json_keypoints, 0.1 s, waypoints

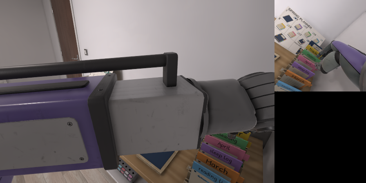R 700 -191 279, 27 9 -96, 91 29 29, 16, tips 16 32 122, 24 63 123, 6 63 123, -8 32 78, -18 32 71. Base. Camera 321 -305 517, 46 80 -38, 87 -49 1
{"arm": {"points": [667.2, -201.4, 393.5, 683.6, -195.9, 273.3, 716.8, -185.3, 283.8], "thumb": [15.6, 32.0, 122.1], "index": [23.7, 63.4, 122.8], "middle": [6.1, 63.4, 122.6], "ring": [-8.3, 31.5, 78.3], "little": [-18.5, 32.3, 70.6]}, "base": [0.0, 0.0, 0.000]}

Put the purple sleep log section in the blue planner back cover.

{"arm": {"points": [670.7, -207.1, 332.8, 685.9, -202.1, 212.4, 719.7, -191.5, 222.8], "thumb": [15.5, 32.1, 122.1], "index": [22.8, 63.0, 122.9], "middle": [5.9, 63.3, 123.1], "ring": [-8.3, 31.4, 78.1], "little": [-18.1, 32.4, 70.5]}, "base": [-0.7, 0.1, 0.000]}
